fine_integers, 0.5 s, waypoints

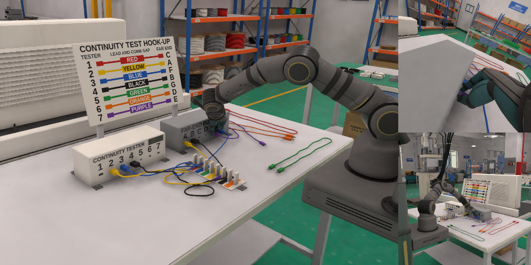R 614 50 38, 40 -3 -92, -5 -100 1, 0, tips 10 32 104, 13 51 106, 6 38 53. Base. Camera -180 994 525, 63 -68 -37, -73 -69 3
61353,4952,3806,30517,-786,6391,0,962,3198,10356,1293,5076,10576,574,3797,5279,0,0,0

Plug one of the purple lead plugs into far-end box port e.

60084,4744,3899,30575,-666,6473,213,960,3084,10359,1290,5197,10584,570,3773,5300,6,-25,-1
